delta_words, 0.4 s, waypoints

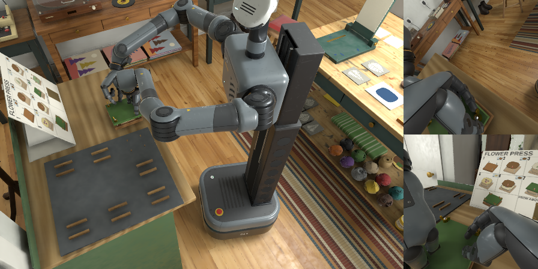R -391 984 984, 29 81 -51, -80 -9 -59, 4, tips 17 32 123, 25 61 125, 6 44 75, -13 40 67. L -292 990 940, -1 96 -27, 14 -26 -95, 13, tips 17 -14 124, 23 -43 115, 6 -44 75, -13 -40 67. Base. Camera 1046, 0 78 62, 100 0 0

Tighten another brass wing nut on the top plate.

R right 2 down 19 away 1 tipaway 0 open 12t487488500i500500500m500500500r500500500 L right 8 down 1 cw 31 close 4t500499500i500505498m500500500r500501500 B500500500
